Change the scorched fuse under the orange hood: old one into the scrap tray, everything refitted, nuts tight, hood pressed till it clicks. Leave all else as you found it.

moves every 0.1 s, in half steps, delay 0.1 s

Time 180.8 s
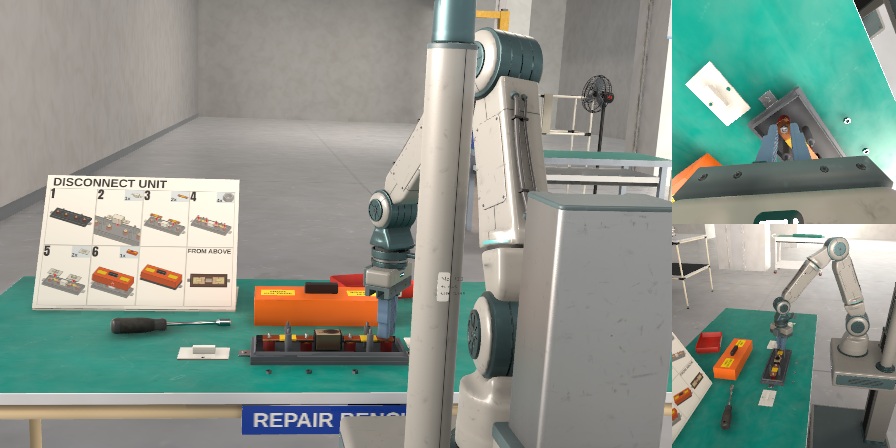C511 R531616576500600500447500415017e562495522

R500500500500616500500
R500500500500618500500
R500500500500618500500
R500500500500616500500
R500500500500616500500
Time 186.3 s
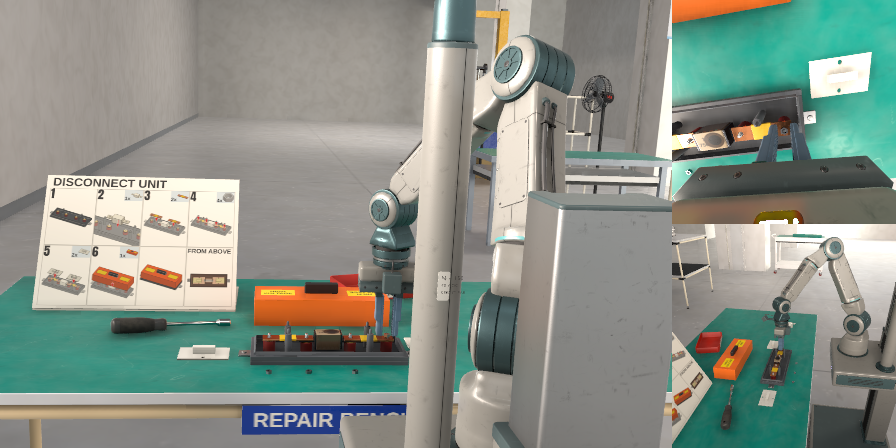C511 R532616576500600500600500497017e575498528

R501500498500616500500
R501500498499616502500
R500500500499616502500
R500500500498618499500
R500500500498618499500
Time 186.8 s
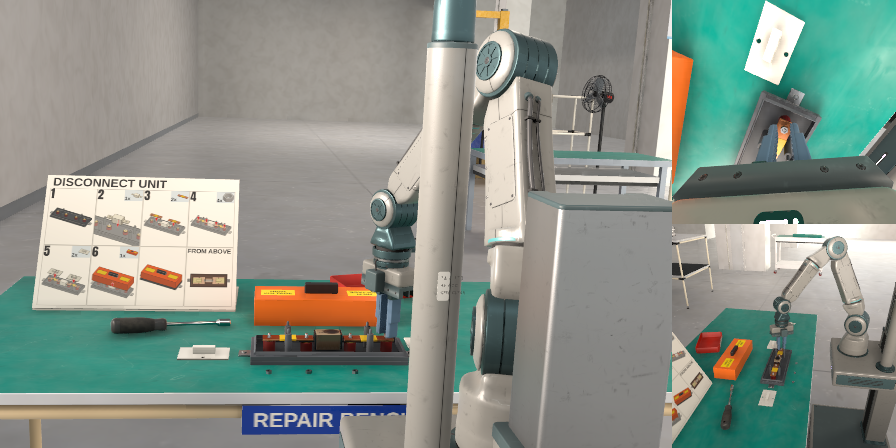C511 R532616576500600501548501412017e568496524

R500500500500616500500
R500500500500616500500
R500500500498616499500
R500500500498616499500
R500500500500616500500
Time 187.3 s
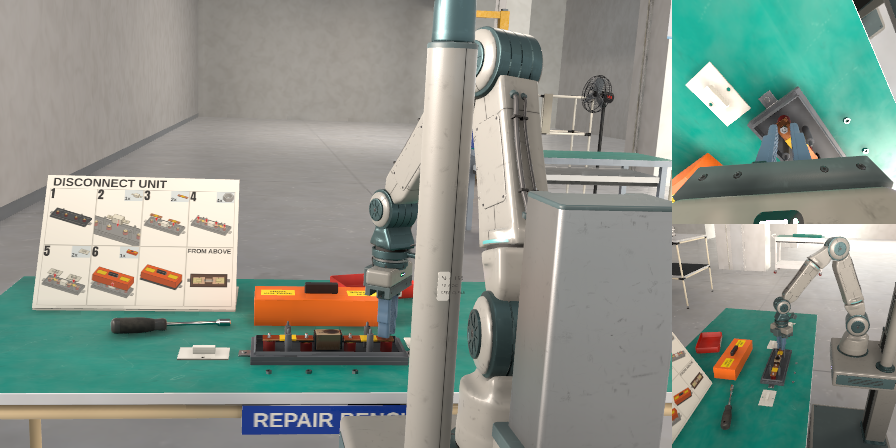C511 R531616576500600500447500415017e562495522

R500500500500616500500
R500500500500618500500
R500500500500618500500
R500500500500616500500
R500500500500616500500
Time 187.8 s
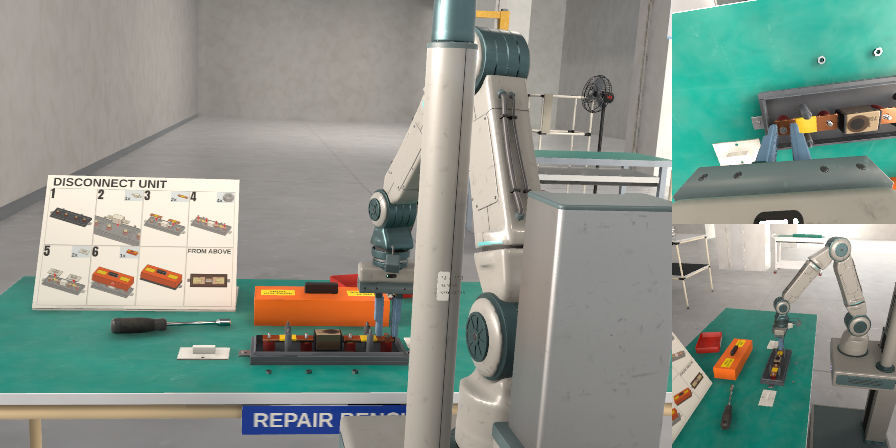C511 R531616576500600500400500505017e557495520

R500500500500616500500e491500495
R500500500500616500500
R501500498500618500500
R500500500500618500500
R500498500500616500500
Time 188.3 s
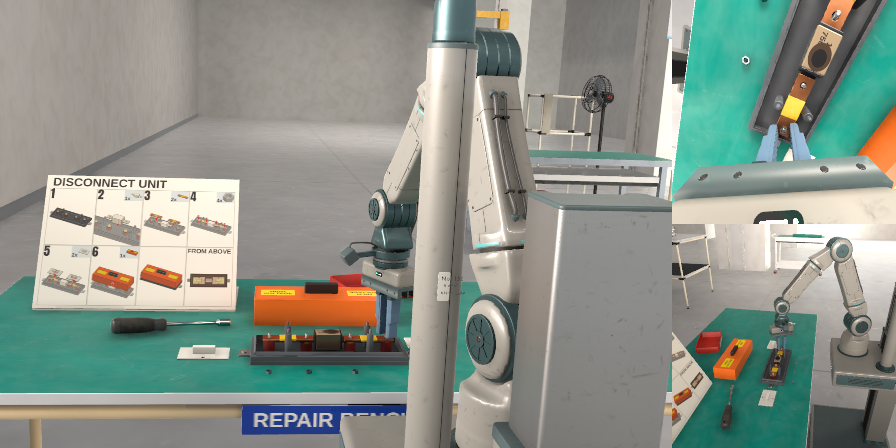C511 R531616576500600500455500589017e554495519

R500500500500612500500
R500500500500588500500
R500500500500558500483
R500500500500530500500
hold
